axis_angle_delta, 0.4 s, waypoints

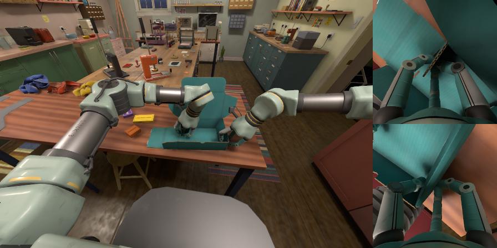R 478 -118 29, 3 39 -92, 10 -92 -38, 18, tips 0 -28 146, 14 6 141, 4 6 141. L 522 90 17, 11 31 -94, 98 -19 5, 0, tips 0 3 145, 12 -3 147, -6 -4 145. Base. Camera 104 9 466, 73 11 -68, 14 -99 0

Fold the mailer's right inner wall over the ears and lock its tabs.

right position: 0.4 0.3 -0.1; rotation: 0.90 0.08 0.43 2.6; gripper: 0.3; thumb: 0.0 2.5 -1.2; index: -1.9 -1.0 -1.2; middle: 1.9 -1.7 -1.9
left position: 0.0 0.2 -1.2; rotation: 0.35 0.88 -0.32 1.5; gripper: 3.2; thumb: 0.0 -2.4 -1.7; index: -3.4 1.7 -2.7; middle: 2.8 1.8 -2.5
base: 0.0 0.0 0.0
